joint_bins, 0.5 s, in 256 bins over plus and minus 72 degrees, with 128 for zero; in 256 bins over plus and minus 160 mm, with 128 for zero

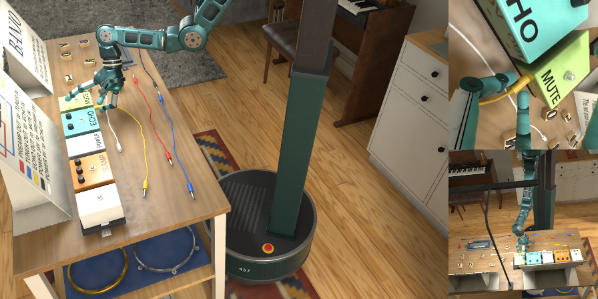R joints -18 27 70 25 -99 34, 557 204 873, 48 18 -86, 84 -37 39, 79, tips 0 -21 152, 88 51 143, -19 11 152. Torso joints 754. Base. Camera -136 1138 1668, 19 -71 -68, -96 -26 1

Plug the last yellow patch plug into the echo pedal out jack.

114 108 174 123 117 122 88 128 128 128 113 120 129 128 128 128 128 128 128 128
